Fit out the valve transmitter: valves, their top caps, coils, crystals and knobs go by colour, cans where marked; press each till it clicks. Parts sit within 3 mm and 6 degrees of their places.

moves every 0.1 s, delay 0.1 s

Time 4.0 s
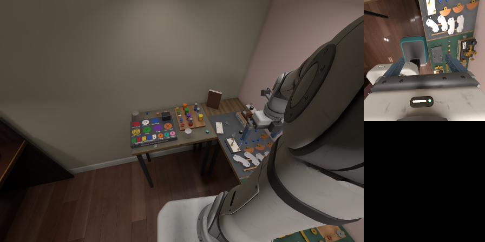C546 R573618338500600500600500510110e529517268

hold
B504500500
B513500500
B525500500
B535500500
B540500501
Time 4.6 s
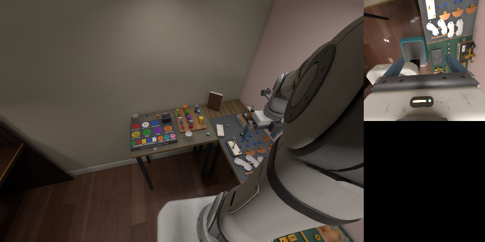C546 R573618338500600500600500510110e529517268

B541500501
B538500501
B531500501
B519500501
hold
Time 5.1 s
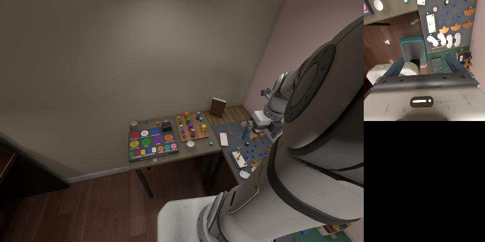C546 R573618338500600500600500510110e530517266

hold
hold
hold
hold
hold
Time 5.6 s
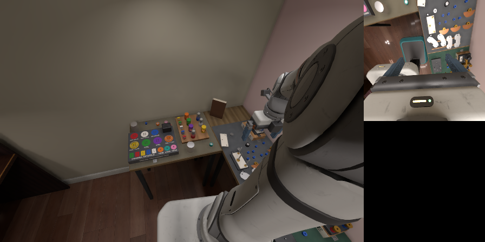C546 R573618338500600500600500510110e529517268

R493505507 B500500500
R486512516500499500494
R478518525500498500500
R473522531500498500486
R470524534500498500500
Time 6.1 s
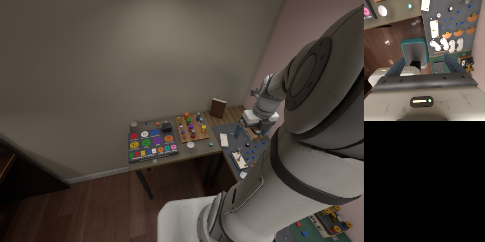C546 R565625348500600500599500512095e533517276

R469525535500498500486
R469525535501498500500
R468525536501498500486
R468525536501498501500
R469525536501498501488
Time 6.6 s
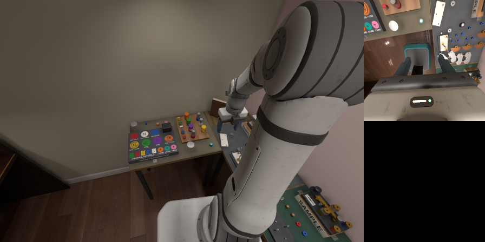C546 R548639367501600500599499516071e535521296

R469525536500498500500
R468525536500498500492
R468526536501498501500
R470526535501498501500
R470527534501498500500
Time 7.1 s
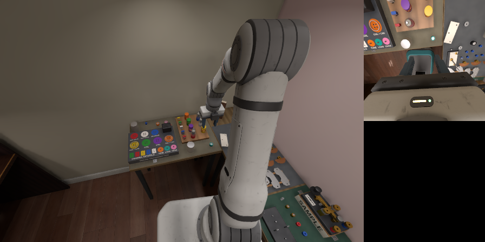C546 R531653386500600500598500519054e531530319

R470528534501498500500
R473529531500498500500
R478528526500498501500
R485524518
R492517509
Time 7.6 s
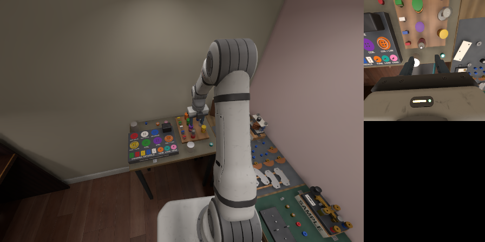C546 R519668401500600499597500522054e524542336

R497509503
hold
hold
R500499500
R500501500
R499510501
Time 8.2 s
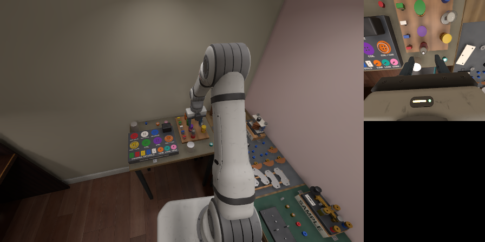C546 R518670402500600500597500522054e524544338

R498521502
R498534502
R499543500
R499545500
R500541500501500500490
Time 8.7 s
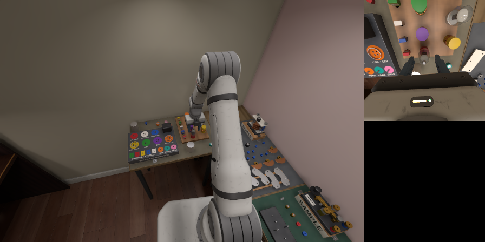C546 R517689402500600500597500522054e522555348

R500532500
R500521500
R500510500500500500500
hold
hold
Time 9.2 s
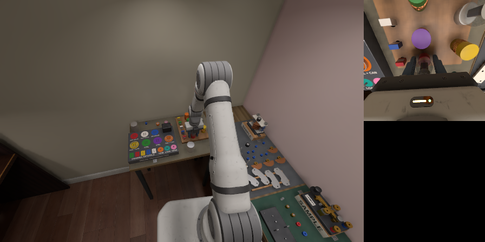C546 R517699402500600500597500522044e522561353

R500499500500500500480
R500500500
hold
hold
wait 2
R500489499
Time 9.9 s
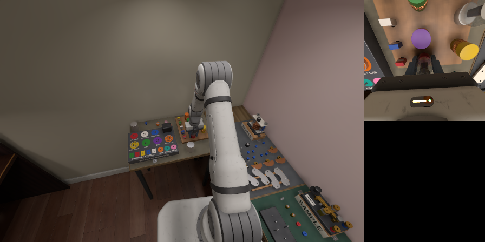C546 R517699402500600500597500522035e522561353

R499477499
R492466500
R483463500
R471466499
R461473499
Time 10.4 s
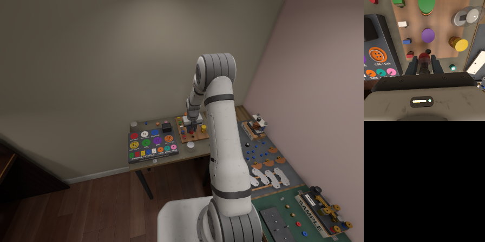C546 R510683402500600500597500522035e519551344

R454482499
R450488499
R449493499
R449496499
R449498499
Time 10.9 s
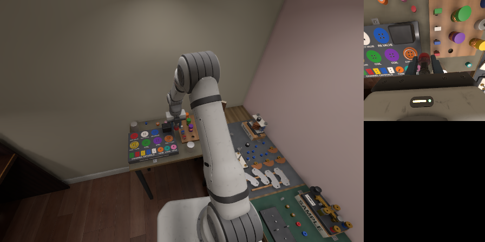C546 R484677402500600500597500522035e505551341

R449498499
R449498498
R449498498
R449498499
R449499499
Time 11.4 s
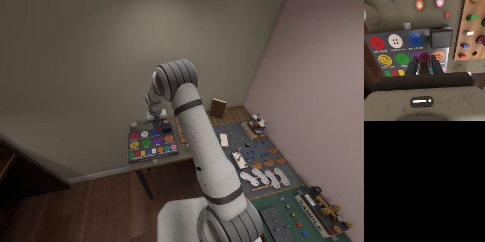C546 R459676401500600500597500522035e494555339

R449500499
R449501499
R450505499
R451510499
R458517499
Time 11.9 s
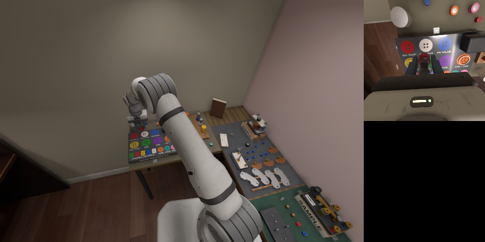C546 R432677401500600500597500522035e480565339

R466521499
R480521499
R491517500
R498509500
hold
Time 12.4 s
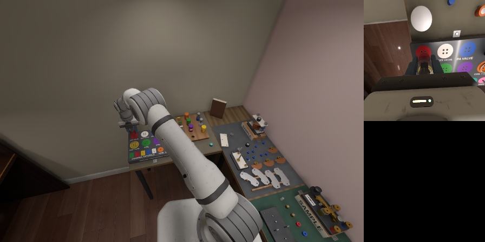C546 R419687401500600500597500522035e470579340

hold
hold
R500500500
R499502500
R498504500
R499505500
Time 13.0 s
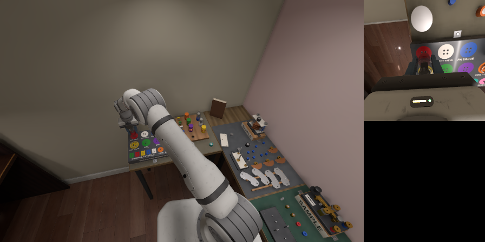C546 R419687401500600500597500522035e470580340

R500505500
R500505500
R500505500
R500505500
R501505500
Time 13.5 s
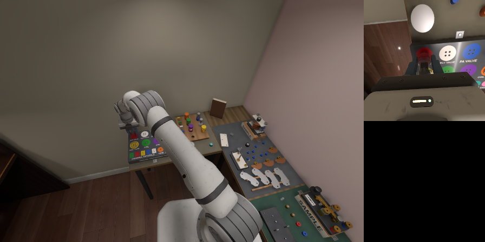C546 R419690401500600500597500522035e469582341

R500506500
R500506500
R500507500
R500507500
R501509500
